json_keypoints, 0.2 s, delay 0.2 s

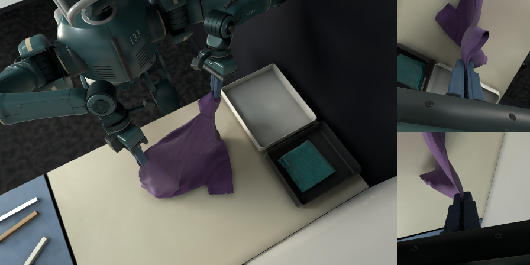R 455 -79 1082, 45 5 -89, 83 34 44, 3. L 360 203 1056, 34 -20 -92, -94 -17 -31, 3. Base. Camera 747 -44 1807, -36 17 -92, 47 88 -2
{"right": {"points": [400.9, -84.6, 1188.9, 445.2, -82.7, 1076.8, 464.1, -74.9, 1086.7]}, "left": {"points": [319.2, 227.7, 1165.7, 349.3, 201.4, 1052.0, 370.6, 205.2, 1059.1]}, "base": [0.0, 0.0, 0.000]}

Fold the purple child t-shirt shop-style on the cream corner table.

{"right": {"points": [401.6, -84.7, 1189.0, 446.9, -82.3, 1077.5, 463.6, -75.4, 1086.2]}, "left": {"points": [319.4, 227.7, 1166.1, 350.6, 201.4, 1052.7, 369.6, 204.8, 1059.0]}, "base": [-0.1, 0.0, 0.000]}
